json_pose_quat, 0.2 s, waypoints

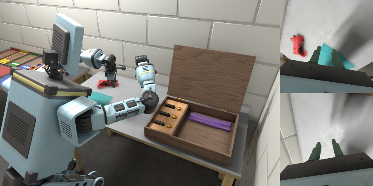R 631 -186 159, 23 14 -96, -83 -48 -27, 36. L 529 -12 157, 23 13 -97, -83 -49 -26, 36. Base. Camera -330 -885 891, 66 50 -56, 58 -81 -3
{"right": {"position": [0.631, -0.186, 0.159], "rotation": [0.118, -0.859, 0.494, -0.064], "gripper": 0.036}, "left": {"position": [0.529, -0.012, 0.157], "rotation": [0.113, -0.861, 0.492, -0.067], "gripper": 0.036}, "base": [0.000, 0.000, 0.000]}

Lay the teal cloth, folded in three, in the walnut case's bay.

{"right": {"position": [0.631, -0.187, 0.159], "rotation": [0.119, -0.859, 0.494, -0.064]}, "left": {"position": [0.529, -0.013, 0.158], "rotation": [0.114, -0.861, 0.492, -0.066]}, "base": [-0.011, 0.019, 0.025]}
